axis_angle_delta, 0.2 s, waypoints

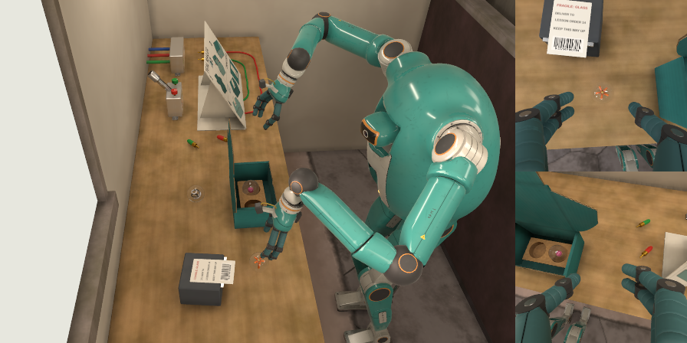R 468 -205 194, 48 12 -87, 25 -97 1, 58, tips 0 -38 145, 12 37 147, -12 37 147. L 504 267 121, 33 -3 -94, -10 -99 0, 78, tips 0 48 145, 12 -47 146, -12 -47 146. Base. Camera 642 1108 1129, -9 -74 -66, -99 10 2

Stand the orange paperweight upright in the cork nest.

right position: 0.0 0.0 0.0; gripper: 5.8; thumb: 0.0 0.0 0.0; index: 0.0 0.0 0.0; middle: 0.0 0.0 0.0
left position: 0.3 -0.2 -2.1; rotation: -0.42 -0.24 -0.87 0.1; gripper: 7.4; thumb: 0.0 -0.1 0.0; index: 0.0 0.1 0.0; middle: 0.0 0.1 0.0
base: 0.0 0.0 0.0
